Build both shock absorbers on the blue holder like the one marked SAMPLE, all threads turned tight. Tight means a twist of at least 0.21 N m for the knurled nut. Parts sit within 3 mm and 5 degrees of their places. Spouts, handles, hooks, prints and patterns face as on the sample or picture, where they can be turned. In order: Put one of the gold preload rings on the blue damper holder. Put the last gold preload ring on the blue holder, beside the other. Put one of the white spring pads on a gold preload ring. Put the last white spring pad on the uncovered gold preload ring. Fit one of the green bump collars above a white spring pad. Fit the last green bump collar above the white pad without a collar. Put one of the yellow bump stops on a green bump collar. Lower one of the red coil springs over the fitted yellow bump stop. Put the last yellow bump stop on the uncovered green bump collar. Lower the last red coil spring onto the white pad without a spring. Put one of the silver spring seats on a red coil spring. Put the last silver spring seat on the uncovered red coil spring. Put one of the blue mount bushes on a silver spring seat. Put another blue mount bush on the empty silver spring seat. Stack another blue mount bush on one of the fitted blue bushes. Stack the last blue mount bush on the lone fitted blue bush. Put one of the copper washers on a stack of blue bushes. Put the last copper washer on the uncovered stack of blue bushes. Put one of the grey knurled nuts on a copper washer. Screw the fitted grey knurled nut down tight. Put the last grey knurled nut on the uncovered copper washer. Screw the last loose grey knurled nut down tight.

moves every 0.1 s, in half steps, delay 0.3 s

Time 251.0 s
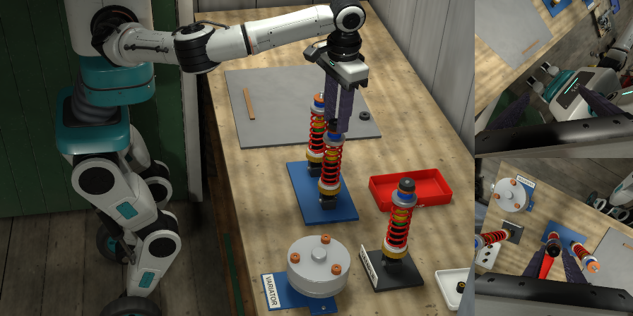C538 R553716557500600500449500586042e480666553 L470664697478591464463458417128e441637771

R500502500500390500500e502498502
R500500500500392500500
R500498500500392500500
R500500500498390500500
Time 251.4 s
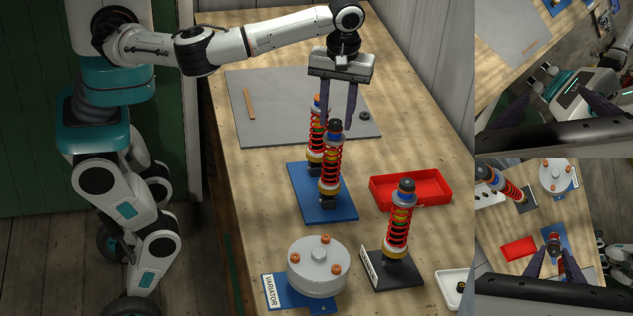C538 R553716557500600500402500522042e480667552 L470664697478591464463458417128e441637771

R500502500498390500500
R500500500500392500500
R500500500500396500500
R500500498500414500500e498496500
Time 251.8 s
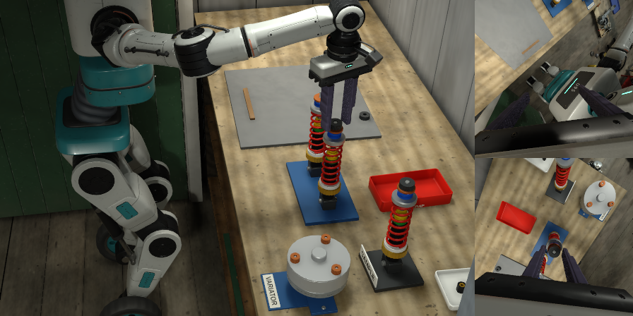C538 R553716557500600500417500444042e481668553 L470664697478591464463458417128e441637771

R500500500500438500500
R500498500500466500500
hold
R500500500
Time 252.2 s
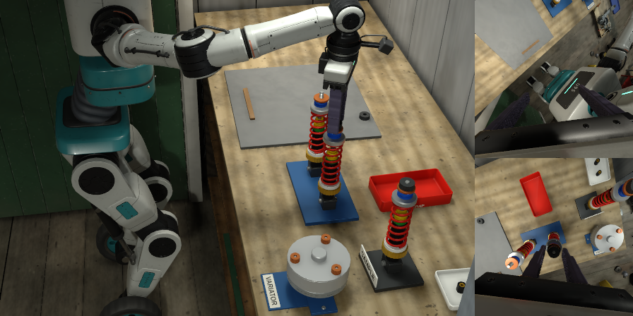C538 R553716556500600500472500404042e481668552 L470664697478591464463458417128e441637771

R500500500500500500460
R500500500500500500460
R500500500500500500460
hold
R500500500500500500490
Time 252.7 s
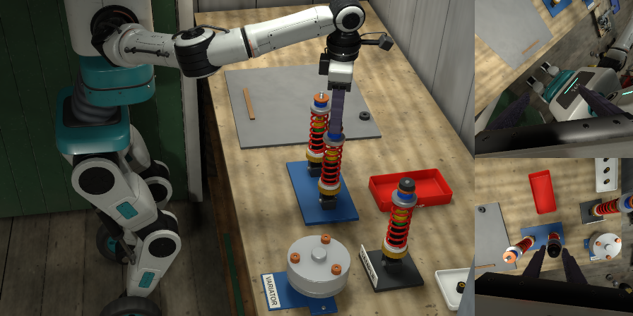C538 R553716556500600500482500402042e481668552 L470664697478591464463458417128e441637771

R500500500500500500490
R500500500500504500490
R500500500500524500500
R500500500500548500500
R500502500500576500500
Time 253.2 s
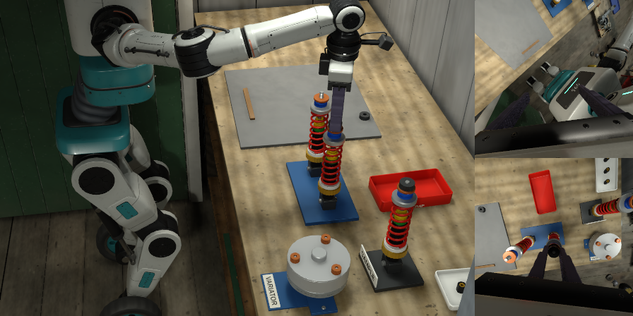C538 R553716556500600500482500402028e481668553 L470664697478591464463458417128e441637771

R500502500500596500500
R500502502500606500500
R500502502500610500500
R500502502500610500500e498492502
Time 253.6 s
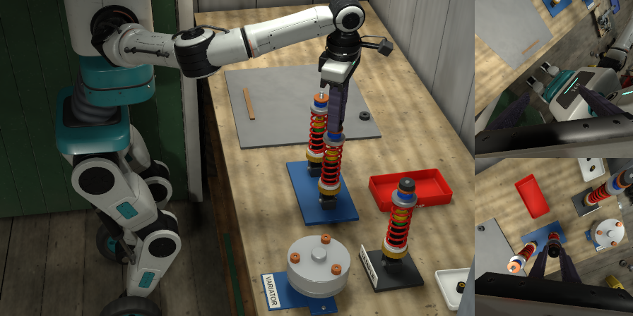C538 R553716556500600500450500413028e481668552 L470664697478591464463458417128e441637771

R500502502502608500500
R500502502502608500500
R502502502502610500500
R502502502500610500500
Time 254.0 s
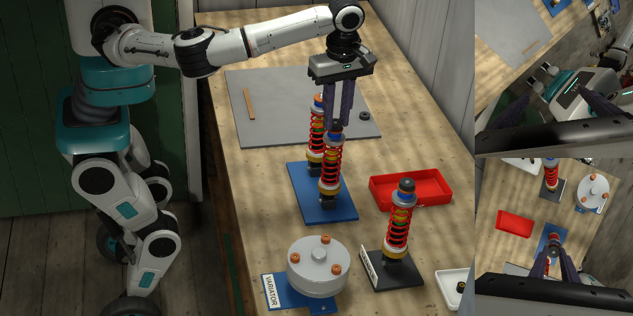C538 R553716556500600500403500476028e480667552 L470664697478591464463458417128e441637771

R502502502500608500500
R502502502502608500500e500490502
R502502502502610500500
R502502502500610500500
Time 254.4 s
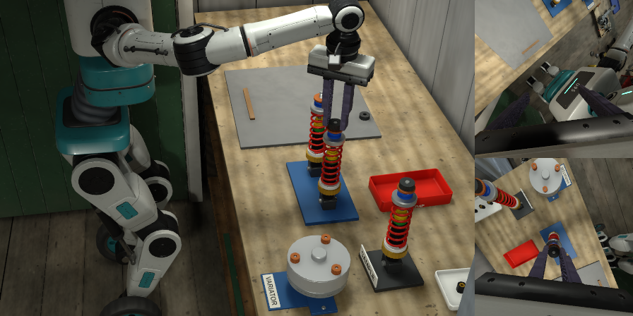C538 R553716556500600500416500555028e480667553 L470664697478591464463458417128e441637771

R502502502500608500500
R502502500500608500500
R502502500500610500500
R504502500500610500500
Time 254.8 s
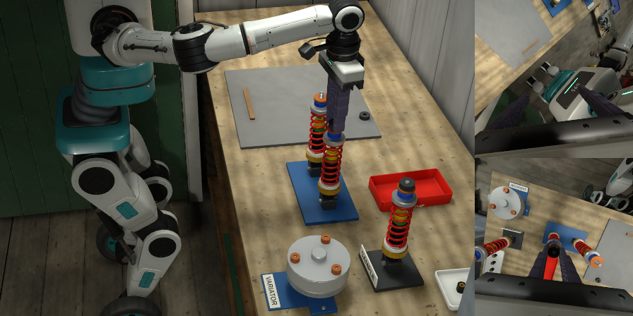C538 R553716556500600500482500598028e480666553 L470664697478591464463458417128e441637771

R504502500500610500500
R502502500500610500500e498492502
R502502500500608500500
R502502500500608500500
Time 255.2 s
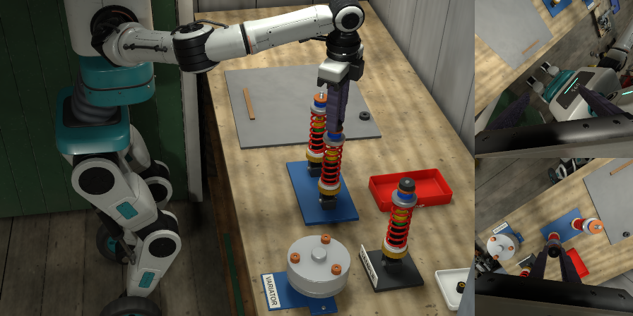C538 R553716557500600500560500580028e480665553 L470664697478591464463458417128e441637771

R502502500500610500500
R502502498500610500500
R502502498500610500500e498492502
R502502500500610500500
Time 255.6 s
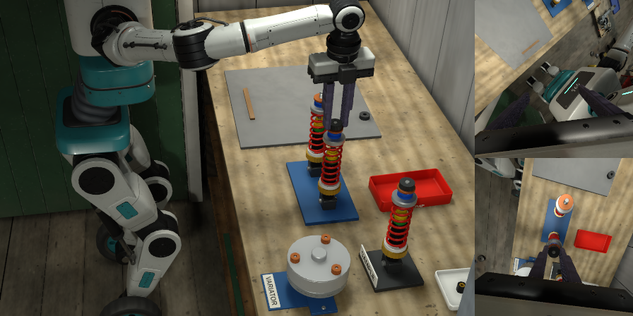C538 R553716557500600500599500512028e480664553 L470664697478591464463458417128e441637771

R500502500500606500500
R500502500500586500500
R500500500500562500500
R500500500500534500500
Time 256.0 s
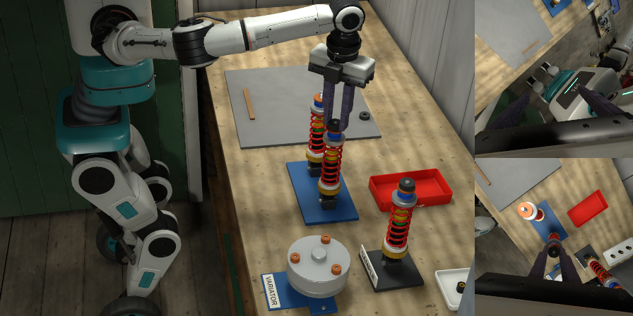C538 R553716557500600500576500435028e480663554 L470664697478591464463458417128e441637771

hold
hold
R500500500500500500514
hold
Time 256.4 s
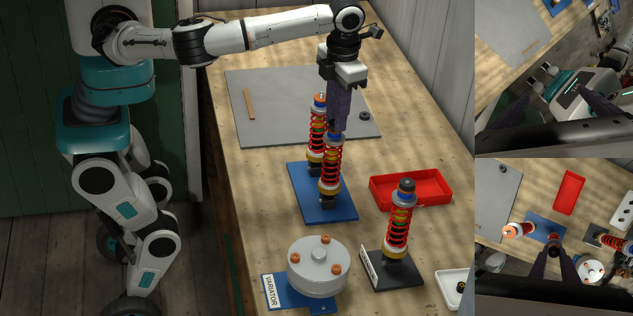C538 R553716557500600500537500407028e479663554 L470664697478591464463458417128e441637771

hold
hold
hold
hold
R500500500500496500500
